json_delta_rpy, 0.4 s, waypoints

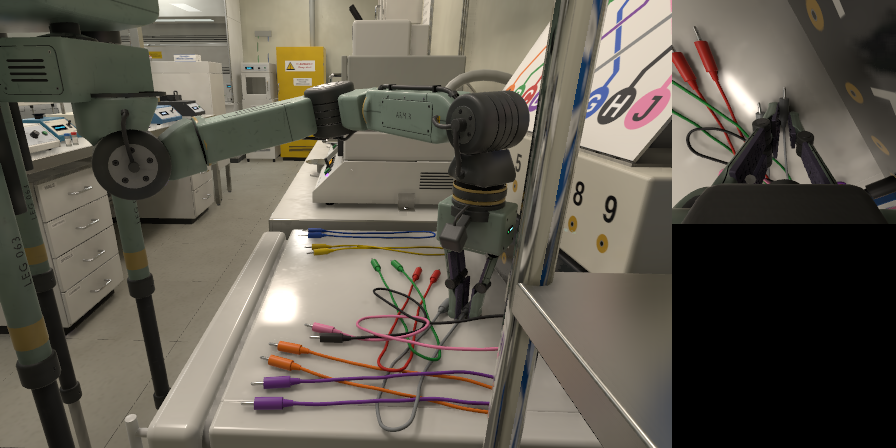R 757 -97 19, 3 5 -100, 85 -52 0, 11. Base. Camera 638 -609 309, -12 94 -33, 99 13 0

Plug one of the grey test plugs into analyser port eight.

{"arm": {"position": {"x": -29.7, "y": -48.1, "z": 115.5}, "rotation": {"roll": 0.0, "pitch": -0.4, "yaw": -26.9}, "grip": 0.00}}
